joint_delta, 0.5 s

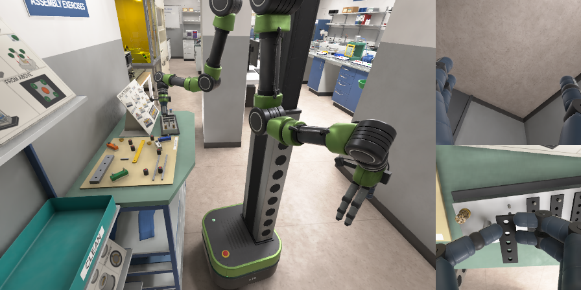R joints 45 8 84 29 -112 52, 396 -477 101, 4 -10 -99, -5 -99 9, 12, tips 0 -15 129, 12 14 131, -12 14 131. L joints 100 0 110 -44 -108 -94, -60 577 209, -4 6 -100, -95 -33 2, 126, tips 0 75 145, 12 -74 147, -12 -74 147. Torso joints 833. Base. Camera 447 871 649, -26 -82 -51, -96 29 2

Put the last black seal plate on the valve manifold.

R509532402482525472488t500503498i500497499m500496498 B500500500
